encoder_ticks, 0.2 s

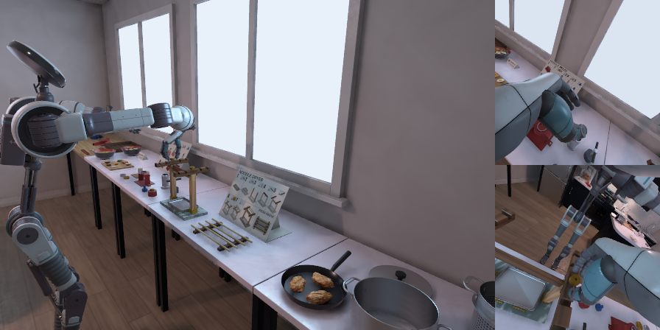R joints 108 7 -107 58 -47 102 53, 698 58 1110, 1 2 -100, -100 7 -1, 36, tips 21 29 154, 34 86 155, 9 85 154. L joints 72 97 -65 129 40 -36 126, 616 431 1229, 58 -57 -58, -70 -71 0, 47, tips 21 -24 153, 30 -91 155, 6 -91 154. Torso joints 548. Base. Camera -161 -1717 1577, 62 74 -26, 77 -63 3
3275,2130,834,2708,1517,3208,2647,36,21,29,154,34,86,155,9,85,154,2867,3150,1307,3512,2506,1634,3478,47,21,-24,153,30,-91,155,6,-91,154,548,0,0,2048

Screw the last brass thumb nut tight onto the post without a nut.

3290,2072,808,2704,1399,3314,2365,35,21,30,153,34,86,155,9,85,155,2867,3150,1307,3512,2506,1635,3479,46,21,-24,153,30,-91,155,6,-91,154,548,0,0,2048
